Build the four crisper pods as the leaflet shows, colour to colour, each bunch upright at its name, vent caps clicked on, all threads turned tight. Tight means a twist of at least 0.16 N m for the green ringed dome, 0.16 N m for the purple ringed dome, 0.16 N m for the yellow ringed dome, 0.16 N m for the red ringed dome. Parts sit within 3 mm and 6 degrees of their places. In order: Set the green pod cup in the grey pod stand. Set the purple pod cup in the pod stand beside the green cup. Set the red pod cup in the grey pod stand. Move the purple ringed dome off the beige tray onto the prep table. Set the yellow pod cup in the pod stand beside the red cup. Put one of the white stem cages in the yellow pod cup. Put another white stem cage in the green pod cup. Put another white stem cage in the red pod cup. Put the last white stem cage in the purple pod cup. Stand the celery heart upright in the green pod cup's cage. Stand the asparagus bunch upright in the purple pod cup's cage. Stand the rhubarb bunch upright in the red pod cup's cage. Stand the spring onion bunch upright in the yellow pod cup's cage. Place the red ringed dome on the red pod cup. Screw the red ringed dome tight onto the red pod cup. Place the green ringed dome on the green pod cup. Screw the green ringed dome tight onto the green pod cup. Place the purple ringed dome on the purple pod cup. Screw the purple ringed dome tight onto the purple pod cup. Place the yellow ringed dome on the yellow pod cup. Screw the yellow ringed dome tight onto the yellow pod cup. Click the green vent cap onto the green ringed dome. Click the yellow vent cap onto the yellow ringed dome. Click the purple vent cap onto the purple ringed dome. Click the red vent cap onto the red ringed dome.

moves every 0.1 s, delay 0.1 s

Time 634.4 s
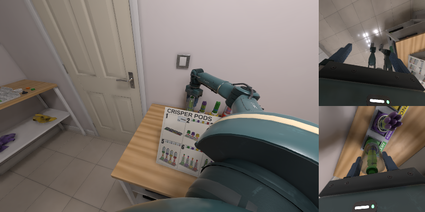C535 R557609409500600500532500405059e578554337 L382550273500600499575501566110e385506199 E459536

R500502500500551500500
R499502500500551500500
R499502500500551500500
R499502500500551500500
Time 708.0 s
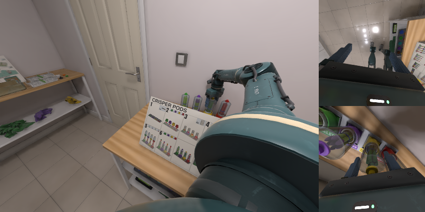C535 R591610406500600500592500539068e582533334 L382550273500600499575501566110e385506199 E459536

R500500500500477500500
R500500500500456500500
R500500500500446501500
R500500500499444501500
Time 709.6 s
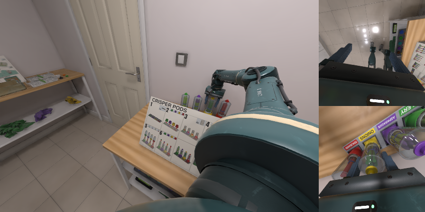C535 R591610406500600500421500561059e584536334 L382550273500600499575501566110e385506199 E459536

hold
R500500500500500500495
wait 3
R500500500500520500500
R500500500500539500500
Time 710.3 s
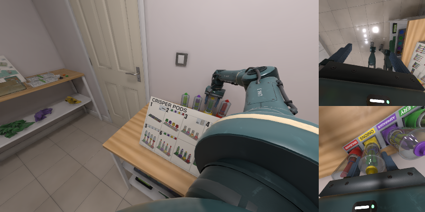C535 R591610406500600500428500570059e583535334 L382550273500600499575501566110e385506199 E459536

R500500500500546500500
R500500500501547500500
R501500499501547500500
R501500500500547500500
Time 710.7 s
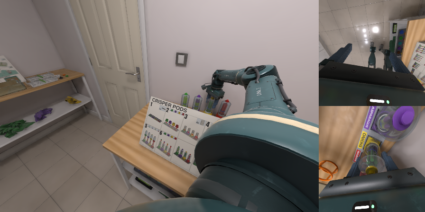C535 R591610406499600501498499600059e583535334 L382550273500600499575501566110e385506199 E459536

R500500500500546499500
R500500500500546499500
R501500500500547499500
R501500500500547500500
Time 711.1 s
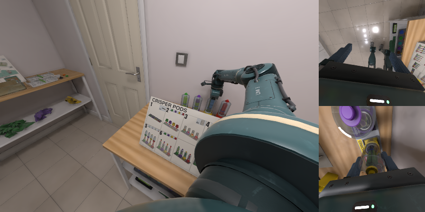C535 R591610406499600500556500583059e582534334 L382550273500600499575501566110e385506199 E459536

R500500500500546499500
R500500500500543499510
R501500500500528499509
hold
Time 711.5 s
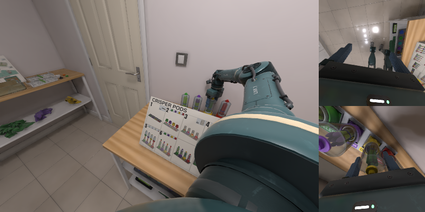C535 R591610406500600500592500539068e581533335 L382550273500600499575501566110e385506199 E459536

hold
R499500500500496500500
R499500500500477500500
R500500500500456500500
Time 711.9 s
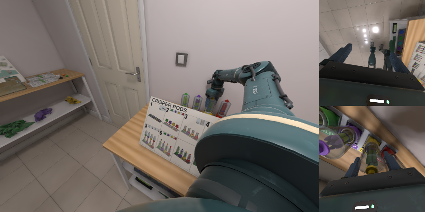C535 R591610406500600500586500551068e581533335 L382550273500600499575501566110e385506199 E459536

R500500500500446501500
R500501500500444501500
R500501500500444500500
R500500500500444500500
